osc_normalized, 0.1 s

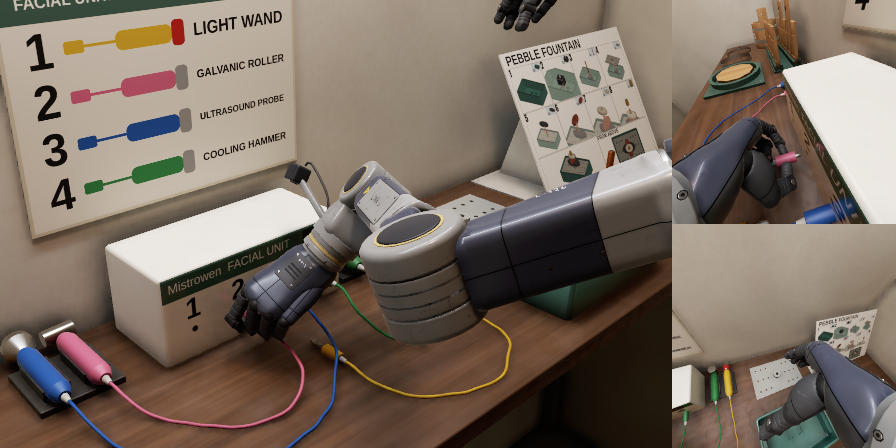R 554 -73 386, 19 37 -91, 74 -66 -12, 96, tips 15 -12 123, 21 106 124, 4 106 125, -13 107 122, -28 104 102. L 621 343 34, 44 4 -90, 8 -100 0, 3, tips 19 -32 107, 20 -56 110, 6 -45 63, -10 -43 56, -22 -42 51. Base. Camera -75 836 572, 67 -61 -42, -68 -74 0

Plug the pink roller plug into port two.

[0.000, 0.000, 0.000, 0.000, 0.000, 0.000, -1.00, 0.000, 0.000, 0.000, 0.000, 0.000, 0.000, 0.000, 0.000, 0.000, 0.000, 0.000, 0.000, 0.000, 0.000, 0.000, 0.025, 0.000, -0.001, -0.005, 0.002, -0.002, 1.00, 0.000, 0.000, 0.000, 0.000, 0.000, 0.000, 0.000, 0.000, 0.000, 0.000, 0.000, 0.000, 0.000, 0.000, 0.000, 0.000, 0.000, 0.000]
